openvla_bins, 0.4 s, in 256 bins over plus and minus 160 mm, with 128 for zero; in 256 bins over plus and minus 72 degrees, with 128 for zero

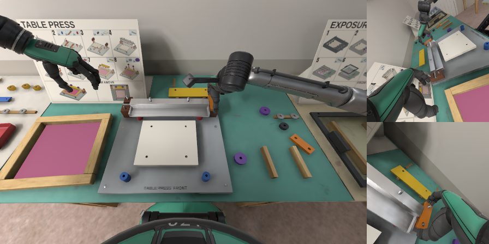R 113 -79 503, 8 57 82, -1 -82 57, 70, tips 15 5 124, 24 90 125, 7 90 125, -10 43 56, -22 42 51. L -322 -114 427, 0 58 81, -97 21 -15, 62, tips 15 -9 125, 24 -85 126, 6 -85 125, -10 -40 66, -21 -39 60. Base. Head 0 46. Camera 440, 0 -57 -82

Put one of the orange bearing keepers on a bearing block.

128 128 128 128 128 128 201 128 120 128 128 133 128 128 134 128 128 128 128 128 128 128 128 128 128 128 128 128 238 128 135 128 128 121 128 128 121 128 128 128 128 128 128 128 128 128 128 128 128
